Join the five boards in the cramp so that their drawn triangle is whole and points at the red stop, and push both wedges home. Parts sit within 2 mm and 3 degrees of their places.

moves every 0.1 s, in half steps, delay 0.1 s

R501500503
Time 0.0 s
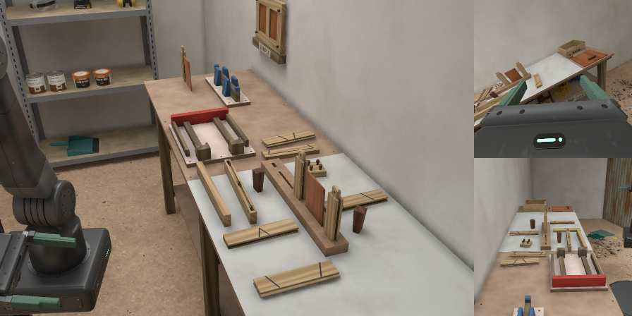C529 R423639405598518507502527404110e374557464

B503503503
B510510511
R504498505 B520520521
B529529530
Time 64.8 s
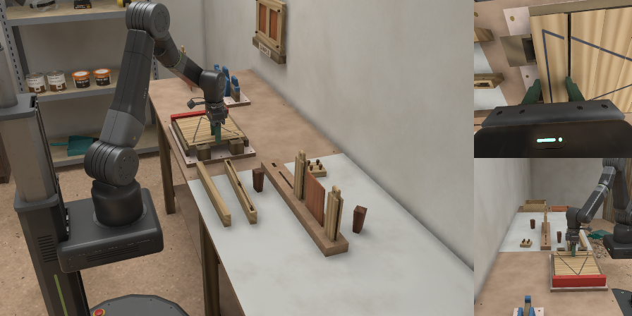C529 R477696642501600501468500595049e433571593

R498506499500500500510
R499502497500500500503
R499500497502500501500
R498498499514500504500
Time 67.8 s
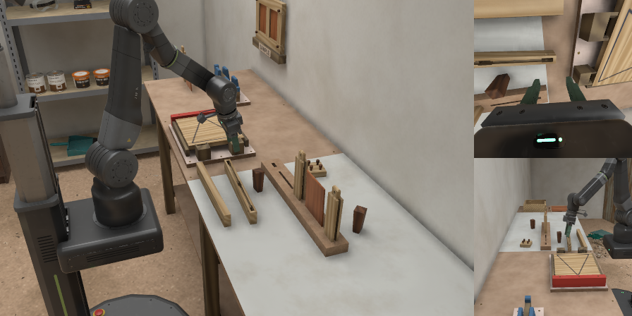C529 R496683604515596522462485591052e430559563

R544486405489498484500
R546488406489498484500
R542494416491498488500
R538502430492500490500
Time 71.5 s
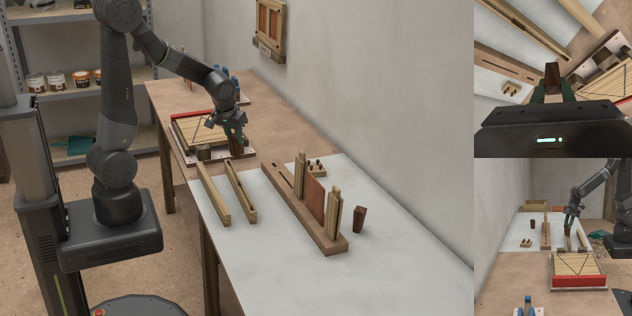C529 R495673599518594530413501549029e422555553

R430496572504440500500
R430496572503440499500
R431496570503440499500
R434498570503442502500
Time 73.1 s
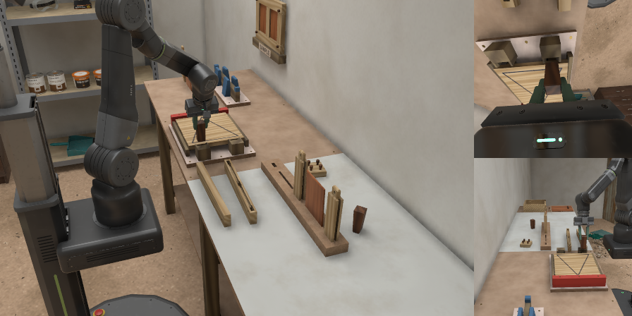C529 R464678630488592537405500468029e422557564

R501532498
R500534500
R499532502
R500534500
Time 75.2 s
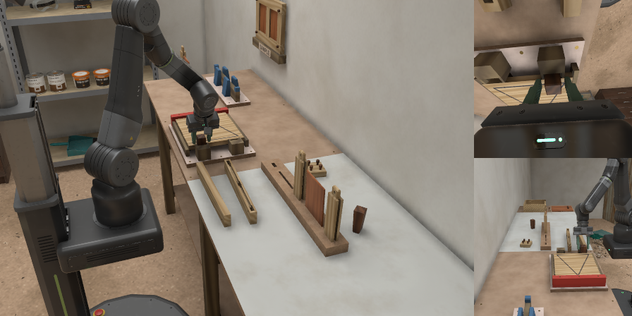C529 R464690631487592537405500468046e428561572

R500436500
R502418497499502502500
R511406486498510503500
R524404477496520502500
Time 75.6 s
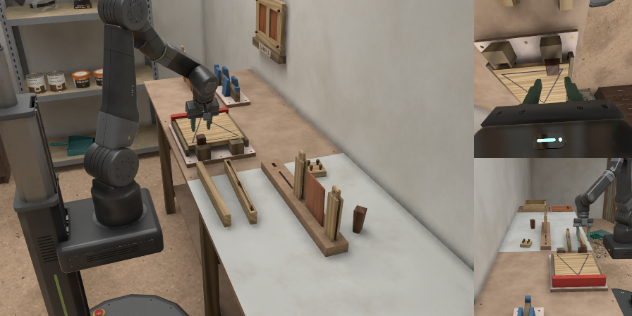C529 R464676631487592537405499469046e423558565

R539414463495530504500
R555428449494538506500
R568444439494540506500
R574460433494540506500
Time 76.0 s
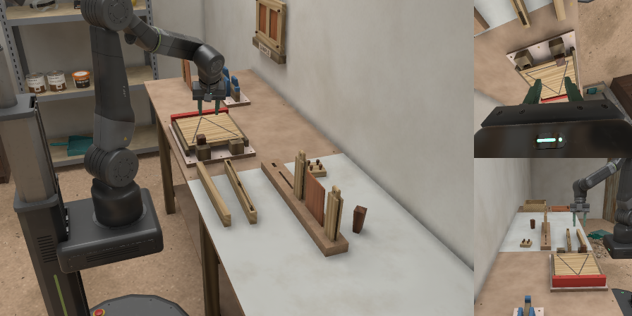C529 R474658622493593536400495493046e416555552

R578474431495542504500
R580484427495544504500
R580492427495544504500
R581498425494544501500
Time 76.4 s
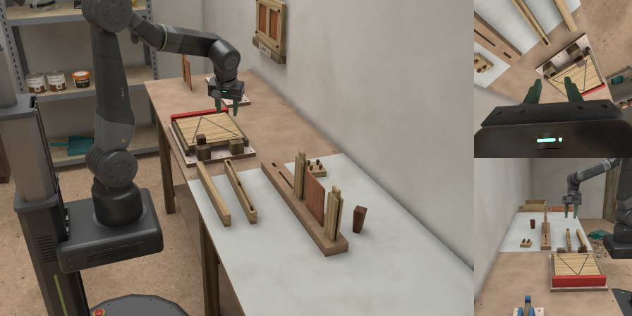C529 R491653606501594534404492526046e417554549

R581500425494544501500
R581500425496544502503
R583502426497544501500
R582502428496546500504
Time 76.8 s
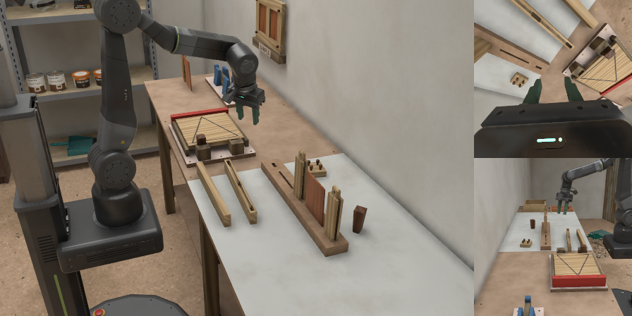C529 R512652588510595528420491560049e425556550

R582500428494546501500
R582500428496546502500
R581500425497546501500
R581500425497546501503
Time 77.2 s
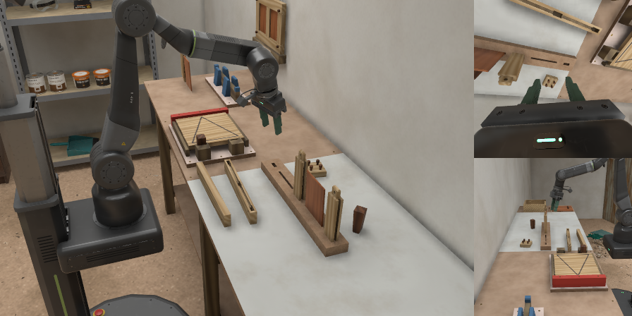C529 R528653574517596522443491581050e433557550

R580500427496546502500
R580500427494546501500
R580500427494548501500
R580498427496548502503
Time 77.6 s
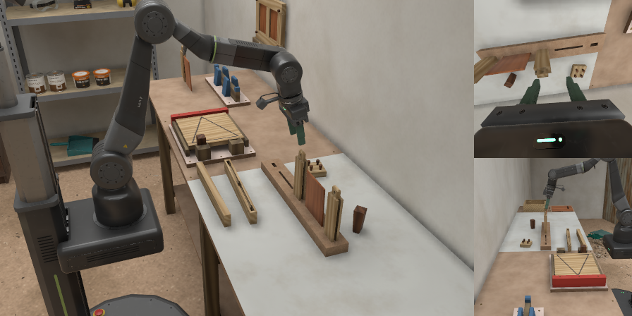C529 R546653558521597512475493597053e445561549

R578498426494548501500
R578500426496548500500
R579504429496548500500
R576510429494550499500
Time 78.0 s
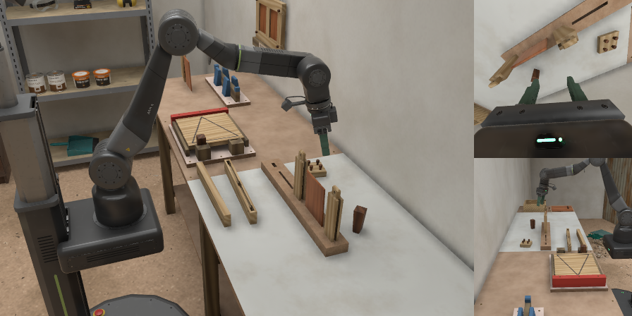C529 R564653542522598501512496599056e461569548

R574524433495550497500
R568542436495548497500
R555566449495544497500
R541582464496538495500
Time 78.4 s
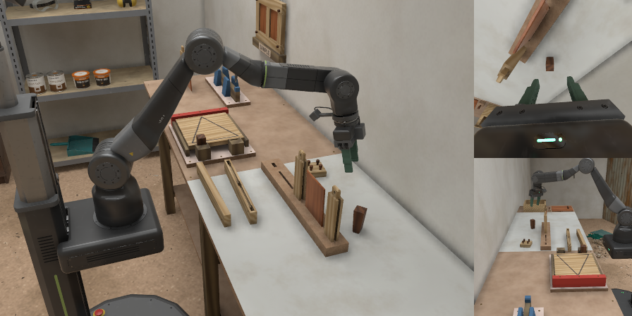C529 R581660528521597489547499588056e477580545

R525586478496524495500
R509580489497510498500
R500562496
R497542501501500498500
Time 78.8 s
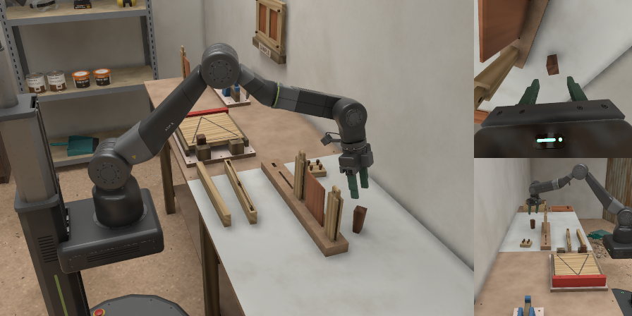C529 R586680523520597484560501580056e488591544

R496528502
R499516502
R499506502
hold
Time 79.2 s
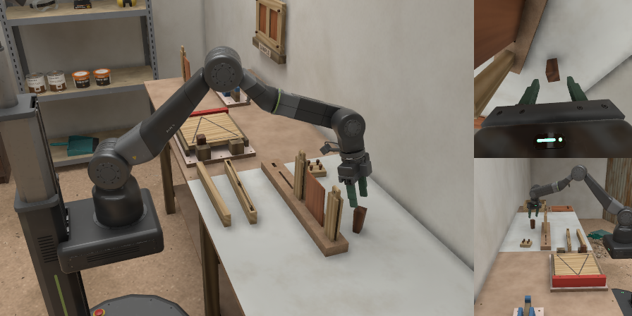C529 R586684523521597485560500580056e489592544

hold
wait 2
R495498504
hold
hold
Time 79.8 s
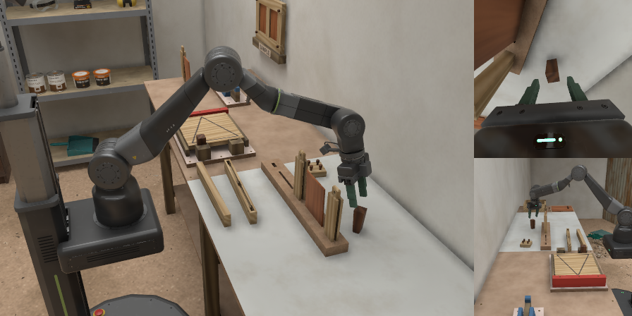C529 R585684524521597485560500580056e489592544

R499498502
hold
R497500501
R502518497
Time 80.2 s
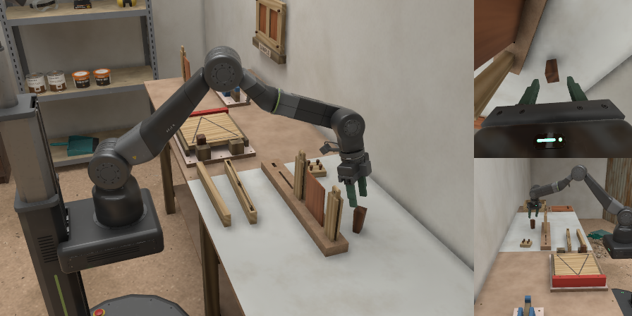C529 R586684524521597485560500580056e489592545

R506538494
R509546494
R507540493
R503530495
